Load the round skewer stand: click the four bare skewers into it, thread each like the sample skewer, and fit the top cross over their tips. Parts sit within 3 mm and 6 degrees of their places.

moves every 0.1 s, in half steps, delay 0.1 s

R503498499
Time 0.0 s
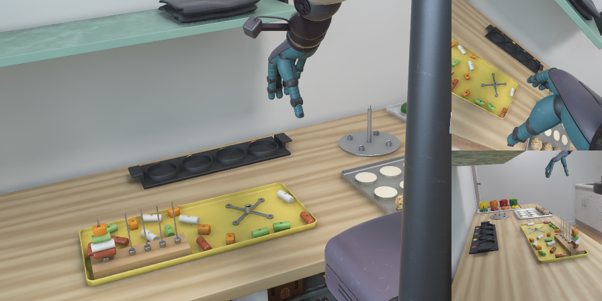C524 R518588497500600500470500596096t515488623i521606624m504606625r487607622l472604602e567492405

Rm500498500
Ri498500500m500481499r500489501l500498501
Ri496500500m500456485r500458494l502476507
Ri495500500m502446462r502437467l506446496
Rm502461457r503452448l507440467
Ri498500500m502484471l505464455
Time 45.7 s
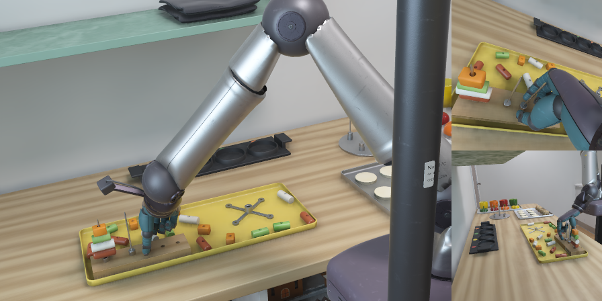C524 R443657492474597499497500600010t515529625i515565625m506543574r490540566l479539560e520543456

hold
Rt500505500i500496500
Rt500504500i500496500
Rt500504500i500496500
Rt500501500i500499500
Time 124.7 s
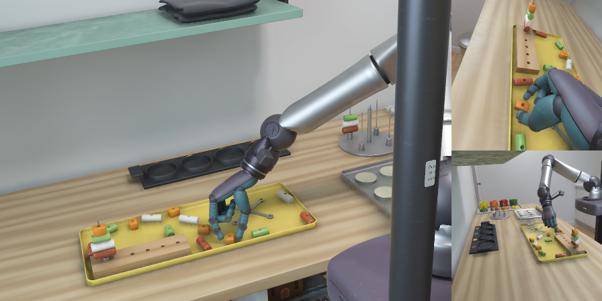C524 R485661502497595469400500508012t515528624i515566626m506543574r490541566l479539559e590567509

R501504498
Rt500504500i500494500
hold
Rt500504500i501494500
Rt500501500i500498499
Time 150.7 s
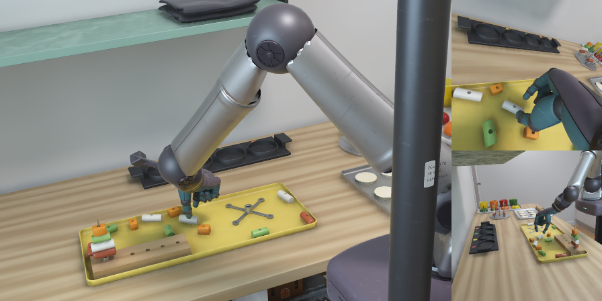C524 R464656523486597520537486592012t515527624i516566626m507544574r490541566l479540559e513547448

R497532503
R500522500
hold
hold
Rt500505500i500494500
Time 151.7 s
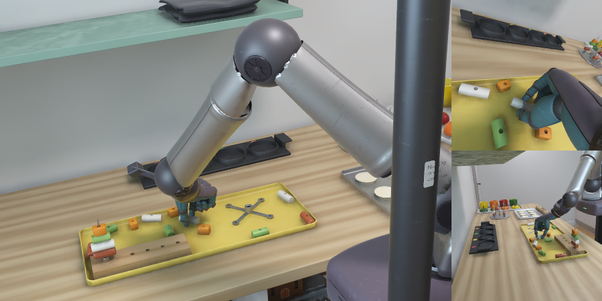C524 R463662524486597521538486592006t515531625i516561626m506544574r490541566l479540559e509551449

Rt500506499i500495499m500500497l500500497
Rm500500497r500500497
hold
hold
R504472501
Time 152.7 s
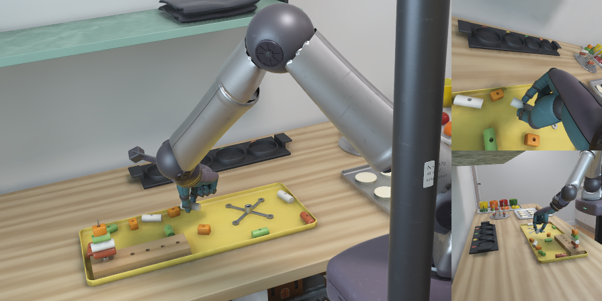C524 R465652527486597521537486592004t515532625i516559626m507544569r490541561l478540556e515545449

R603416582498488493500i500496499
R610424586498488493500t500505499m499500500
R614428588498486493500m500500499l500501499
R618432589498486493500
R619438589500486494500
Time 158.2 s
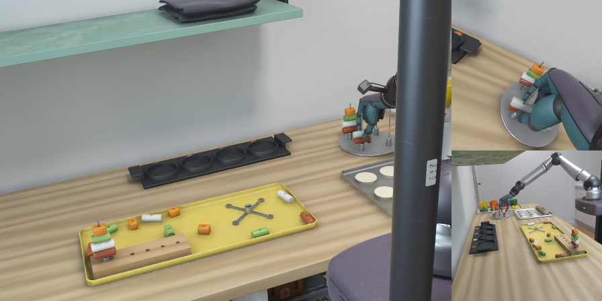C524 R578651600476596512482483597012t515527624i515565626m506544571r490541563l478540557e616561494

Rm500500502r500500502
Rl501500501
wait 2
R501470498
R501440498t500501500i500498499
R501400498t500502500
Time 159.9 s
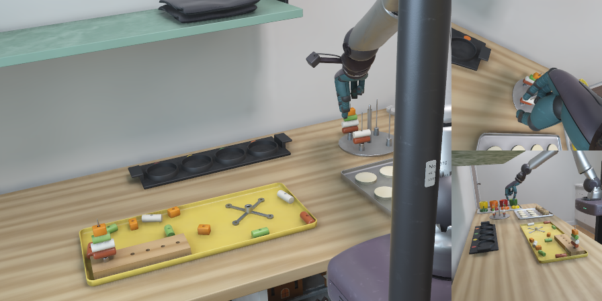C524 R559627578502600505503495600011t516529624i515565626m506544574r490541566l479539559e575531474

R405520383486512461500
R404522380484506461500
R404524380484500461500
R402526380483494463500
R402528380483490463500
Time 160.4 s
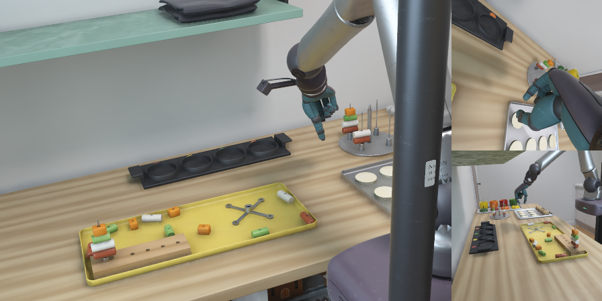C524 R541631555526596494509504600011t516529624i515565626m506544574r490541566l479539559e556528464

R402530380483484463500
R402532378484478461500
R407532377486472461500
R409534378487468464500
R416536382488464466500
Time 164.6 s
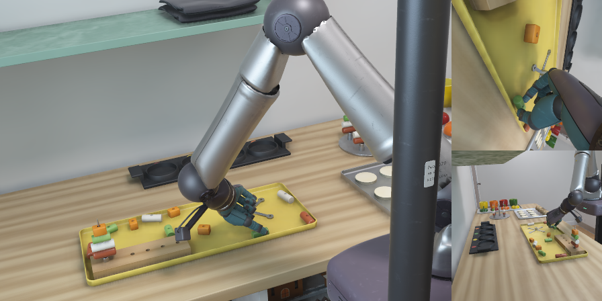C524 R501661505573568506469526591004t515532624i516559625m506544572r490541564l479540557e521543460

Rt501504499
Rt501503499i501497499
Ri500498499
R503496499t501503499m500500501r500500501l500500501
R502476501t501504499i500496499
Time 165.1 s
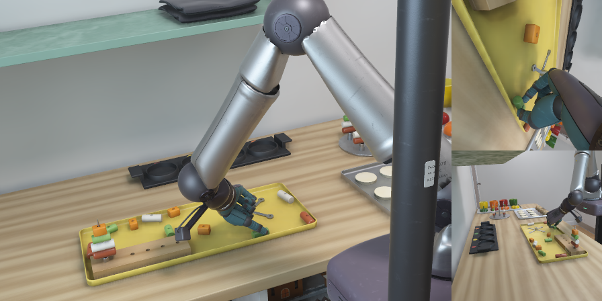C524 R501661505573568506469526591004t515532624i516559625m507544569r490541561l479540555e521543460

R507452504m500500499r500501500l500501500
R521430524
R541424546500502500500t500505499
R561432574500504500500
R578446594r500500499l501500499
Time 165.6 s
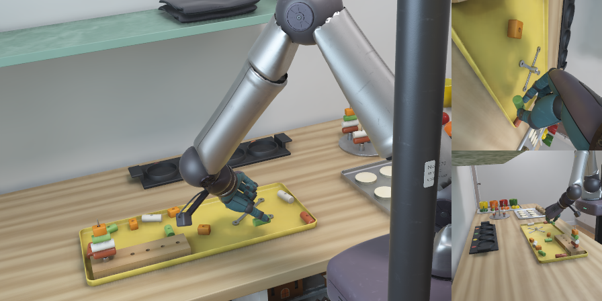C524 R503653508573568506469526591004t515532624i516558626m507544569r490541561l478540556e527539459

R588460606500504500500
R597470611500504500500
R599476612500504500500t500504499
R603480611502504501500t500503499l500500501
R604482610r499500501
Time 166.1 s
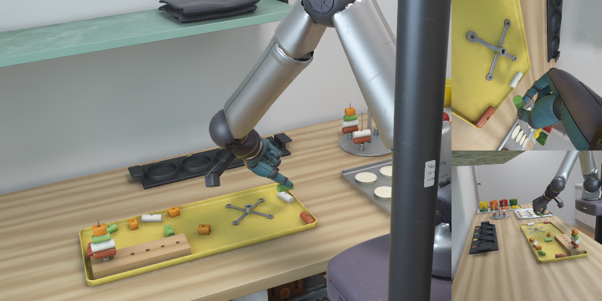C524 R519645528573568503471526592004t515532624i516559626m507544569r491541561l479540555e537534463

R606482610502502501500m500500501
R607482608500502500500t501504499
R607480608500504500500t501505499
R607480608m500500499r500500499e537510546
R604478610t500505499l500500499e538512551
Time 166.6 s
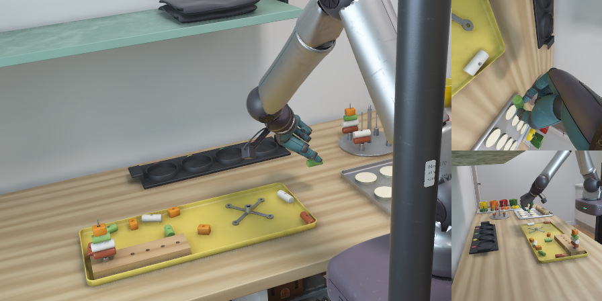C524 R539642549573568502473526593004t515532624i516558626m507544569r490541561l479540556e543534470

R604476610502502501500
R602472611502504501500
R597466611
R592460614500506500500
R586452618502506501500t500504499
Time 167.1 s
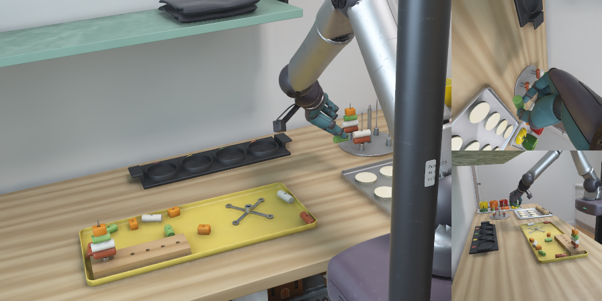C524 R558637570573568500476526593004t515532624i516558626m507544568r490541561l478540555e550537479

R580448618502506501500t500503499
R572448618502506501500r500500501l501499501
R561456612500506500500m500500501
R546482588500506500500t500505499
R530508561
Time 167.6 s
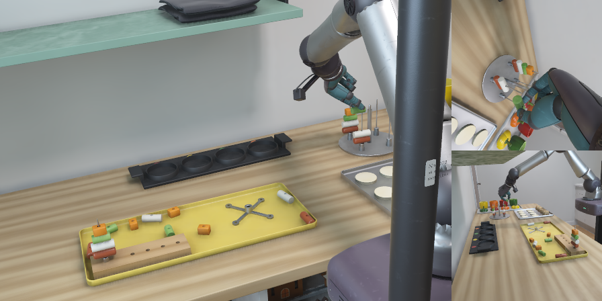C524 R572629591573568497479526594004t515532624i516558626m507544569r490541561l479540555e558544491

R519518532m500500499r500500499l500501499
hold
hold
hold
hold
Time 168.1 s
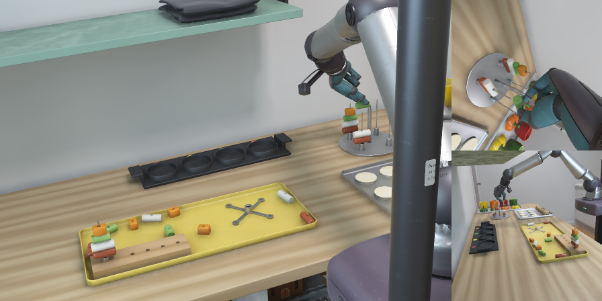C524 R577630601573568495481526595004t515532624i516558626m507544568r490541561l478540555e559549498

Rt500504499
Rt500503499r500500501l501499501
Rm500500501
Rt500504499
R499498497
Rr500500499
Rm500500499l500501499
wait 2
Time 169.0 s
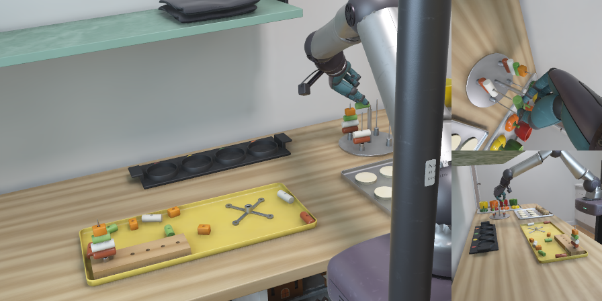C524 R577630601573568496481526595004t515532624i516558626m507544568r490541561l479540555e559549498

R502502501496502499500
R502508501491504497500
R502516501
R502522501
R501528498496502499500
R501538498
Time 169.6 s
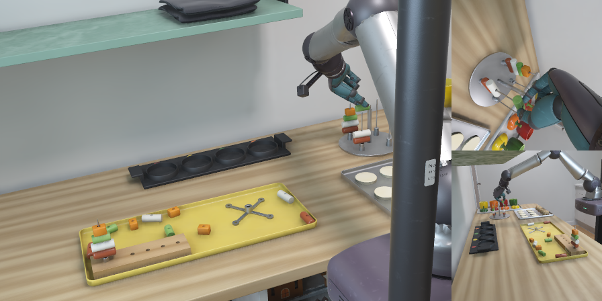C524 R577632601574567492483530594004t515532624i516558626m507544568r490541561l478540555e559552500

R501554498
R503566499
R503566499
R501552498
R501532498t500501500i500499500
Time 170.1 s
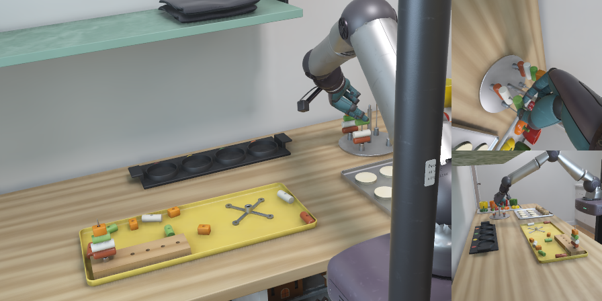C524 R577643601574567490484531594004t515532624i516558626m507544568r490541561l479540555e557556503

Rt500499500i500501500
Rt500497500i500503500
Rt500495500i499505500
Rt500495500i499507500m500500502r500500502l500500502
Rt500498500
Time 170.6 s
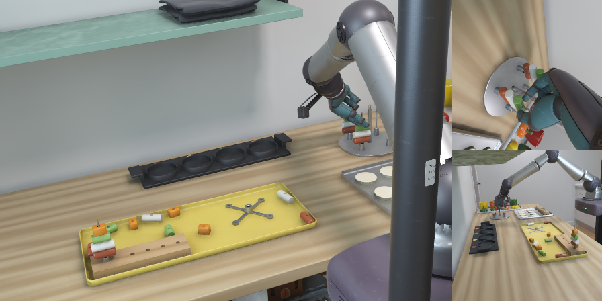C524 R577646601574567491484531594010t515528624i515562626m507544568r490541561l478540555e556558504

Rm500500502r500500503
Rt500501500i500501500m499500502l500500502
Rm499500502r500500502
Rm500500502r500500502
Rm500500502l500499501
hold
Rl501499501
Rm500500501
R501494498
R501474498e512492496
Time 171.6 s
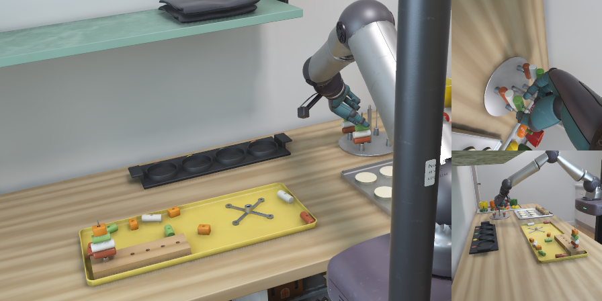C524 R577646601574567491484531594013t515527624i515567626m506544574r490541566l479539559e557558504

R501446498
R499416496
R492400491501500503500
R472426471502502505500
R449466453504506508500
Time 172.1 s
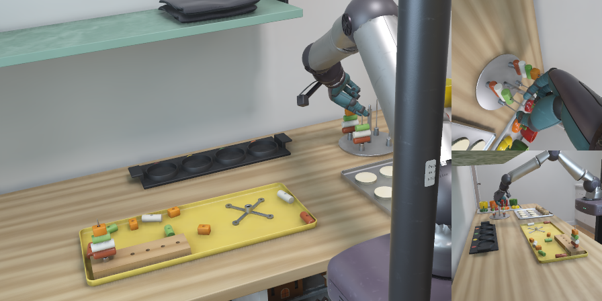C524 R577636601574567491484531594013t515527624i515567626m506544574r490541566l479539560e559554501

R426510432507508511500
R411536421506512513500
R403546412507514515500
R401544407506516519500
R398534402507516523500
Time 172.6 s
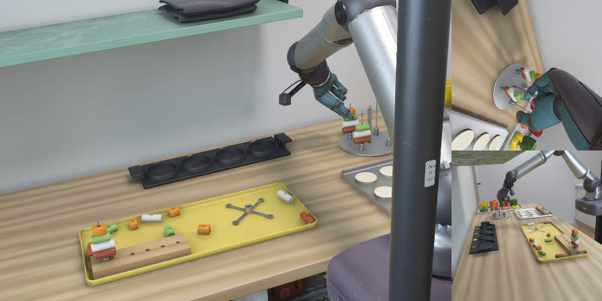C524 R563636589568572490487526596013t515527624i515567626m506544574r490541566l479539559e553547493

R396526401506518525500
R395518399507518528500e479468451
R395512399507520530500
R395506399507520530500
R396504397506520532500
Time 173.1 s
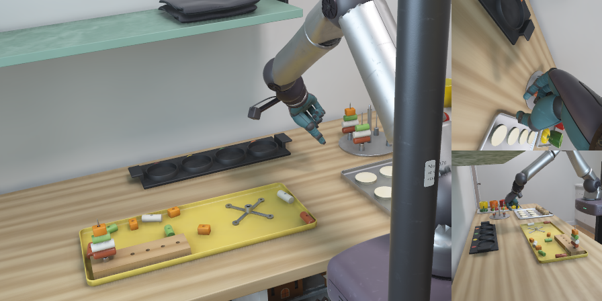C524 R542642571554583487494519598013t515527624i515567626m506544574r490541566l479539559e547541484

R396502397506520532500
R398502397508518532500
R398500397510518533500
R398500397510518533500
R398498395510518533500
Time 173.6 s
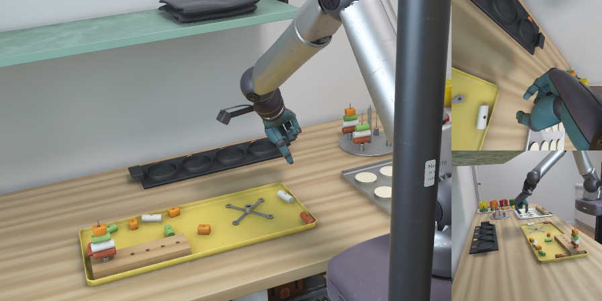C524 R521643551534593486503514599013t515527624i515567626m506544574r490541566l479539559e544535472

R398498395511518531500
R396500395511518531500
R396502395512518532500
R396506395514516532500
R398510395514516532500
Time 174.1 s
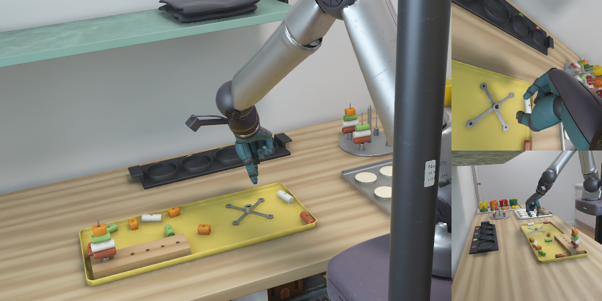C524 R499643532512599491513508599013t515527624i515567626m506544574r490541566l479539560e540532461

R403522399515514530500e462506455
R412536406514514528500
R434550427512510521500
R457554452507506515500
R479542474
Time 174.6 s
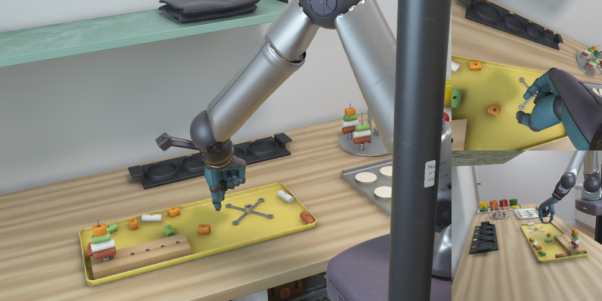C524 R480648514493600501521501598013t515527624i515567626m506544574r490541566l479539559e532533452

R493524489
hold
hold
hold
hold
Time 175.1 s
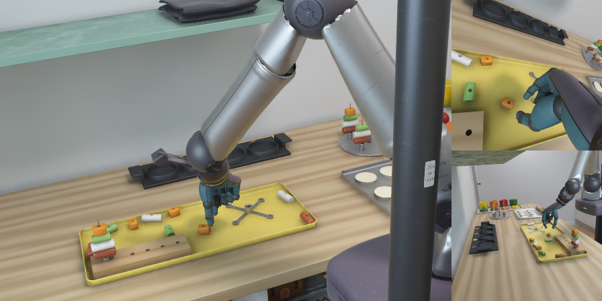C524 R477654511489599502522500597013t515527624i515567626m506544574r490541566l479539559e528536451

R486508504
R472518507501500498500
R470530509
R478536507
R490536503
R497532501
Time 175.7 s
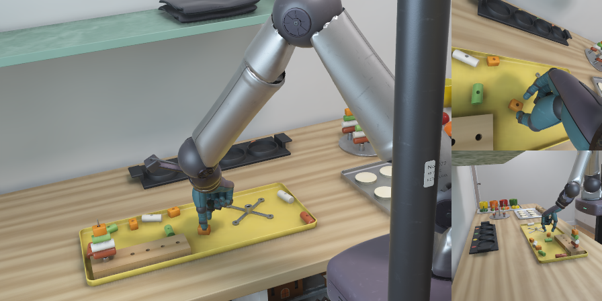C524 R473658512490600502522500597013t515527624i515567626m506544574r490541566l479539559e523539453

R501522498
hold
hold
Rt500505500i500494500
hold
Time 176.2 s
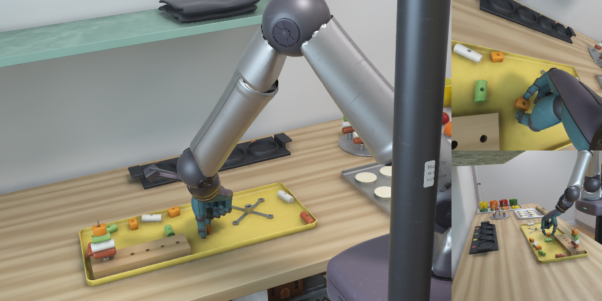C524 R472662512490599502522500597013t515527624i515567626m506544574r490541566l479539560e520542453

Rt500505500i500494500
Rt500502499i500496499
Rt501504498i501495498m500500498r500500498l500500498
Rm500500497r500500497
Rt501506499i501495499m500500497r500500497l500500497
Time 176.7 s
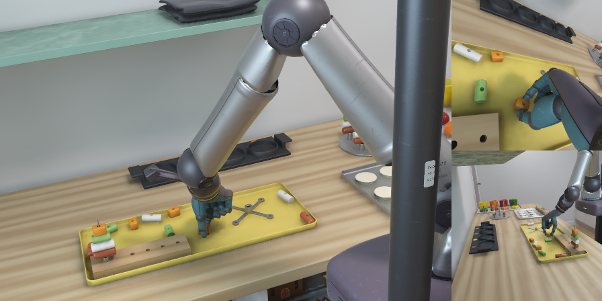C524 R472662513490599502522500597006t515531624i515561625m506544574r490541565l479539559e520542453

Rt500506499m500500497r500500497
Rm500500497l500501498
hold
hold
R504474501
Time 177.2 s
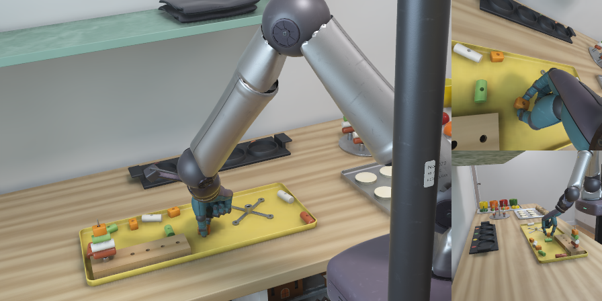C524 R472662513490599502522500597006t515532624i516561626m506544569r490541561l478540555e520542453

R507448504
R526422524500498500500
R548412546500496500500
R569416570499492497500
R586428589499490497500
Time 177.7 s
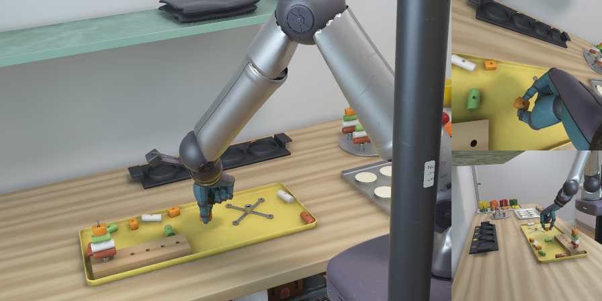C524 R475653515490600502522500598006t515532624i516561626m506544569r490541561l478540555e527537453

R598440597499488497500
R605448601501488498500
R609452603501488498500
R611458601501488498500
R614460600501488498500
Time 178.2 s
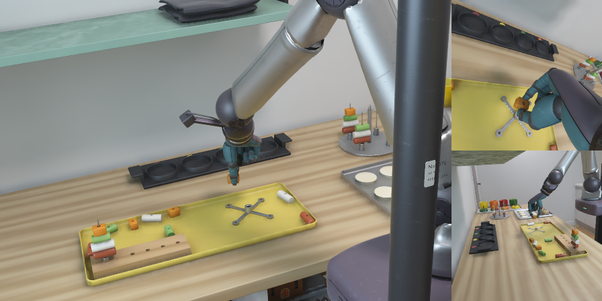C524 R492641533492600501514500599006t515532624i516561626m506544569r490541561l478540555e541531457

R616462599503488499500
R619464598502488501500
R619466596502488501500t501505499m500500499r500501499
R622466595502488501500
R622466595502486501500
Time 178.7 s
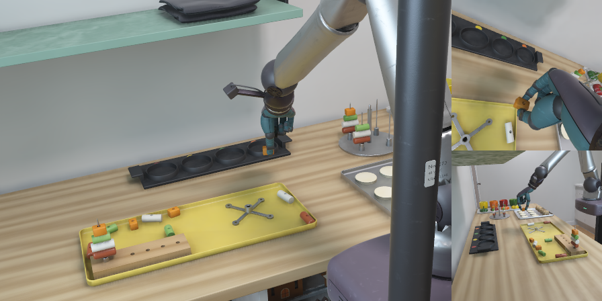C524 R514634553492600500506500600006t515532624i516561626m506544569r490541561l478540555e553529463

R624468593502486501500
R625470591502486501500e601514551
R627470592501486503500e606520553
R628472590499486502500e609526552
R630472591501486503500e607534551
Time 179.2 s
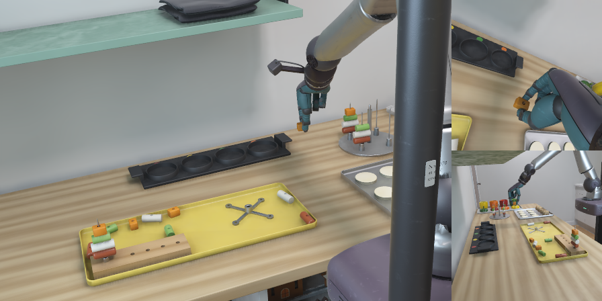C524 R535629569492600500498500600006t515531624i516561626m507544568r490541560l478540555e570530472

R628476590501486503500e607542551
R628480590501486503500
R628484590501486503500
R625494587501488503500
R618508581501488503500
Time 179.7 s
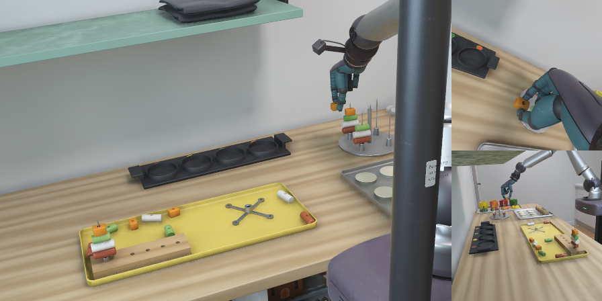C524 R561625588491600499488500599006t515531624i516561626m507544568r490541560l478540555e591538482

R591528561
R562540540500494500500
R533536522500496500500
hold
hold
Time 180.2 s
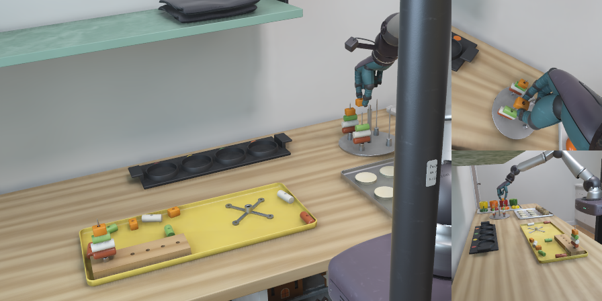C524 R578629600490599498482500598006t515532624i516561626m507544568r490541560l478540555e603549491

hold
hold
R498506495502502501500
R498514495
R498520495502504501500
